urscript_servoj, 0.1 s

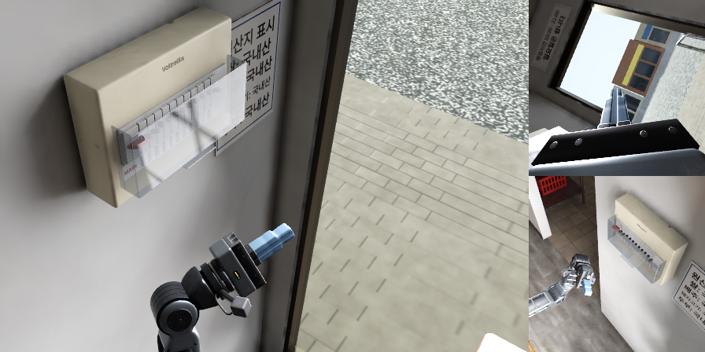R joints -8 61 18 103 55 65 88, 734 -239 1434, -38 -86 34, -54 -10 -84, 0. Torso joints 325. Camera 428 329 2133, 40 -63 -66, -82 -57 6
servoj([-0.1458, 1.0648, 0.3113, 1.7938, 0.9534, 1.1337, 1.5290])
rq_move(255)
set_torso([0.325])

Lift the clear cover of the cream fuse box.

servoj([-0.0341, 0.9661, 0.2243, 1.8456, 0.9227, 0.9663, 1.6549])
